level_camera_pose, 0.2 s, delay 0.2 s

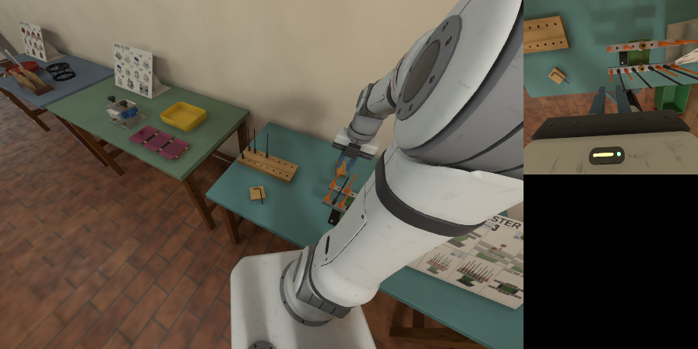R 266 463 404, 1 100 1, 87 0 -50, 18. Base. Camera 808, 0 78 62, 100 0 0
R566616351501600501587500450018 B500500500

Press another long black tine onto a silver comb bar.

R549623376501600501587500451018
